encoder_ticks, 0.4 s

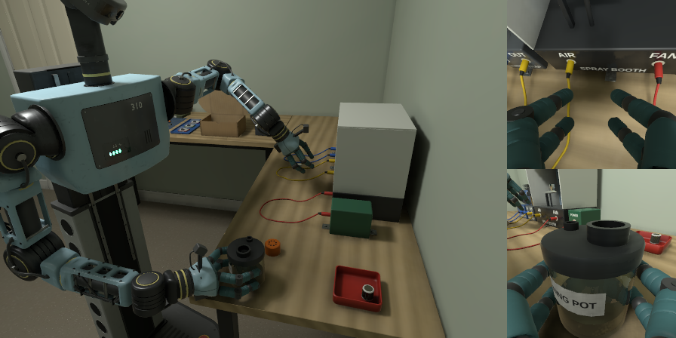R joints -14 3 -12 105 79 -47 7, 438 10 840, 51 85 -13, 86 -51 1, 75, tips 19 -45 131, 19 47 131, -19 47 131, -19 -45 132. L joints 70 108 -93 133 -142 59 -25, 391 489 908, 50 38 -78, 39 -90 -20, 40, tips 18 28 131, 19 -28 131, -19 -28 131, -19 28 131. Torso joints 682. Base. Camera 774 -462 1364, -49 77 -42, 85 52 -4
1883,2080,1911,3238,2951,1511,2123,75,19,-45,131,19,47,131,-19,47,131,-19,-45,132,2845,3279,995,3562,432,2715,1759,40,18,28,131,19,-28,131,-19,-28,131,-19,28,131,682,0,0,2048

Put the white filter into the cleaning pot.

1882,2073,1917,3235,2949,1505,2118,61,19,-2,121,21,-15,108,-17,-14,108,-17,13,110,2836,3368,1016,3398,725,2687,1500,40,18,28,131,19,-28,131,-19,-28,131,-19,28,131,683,0,0,2048
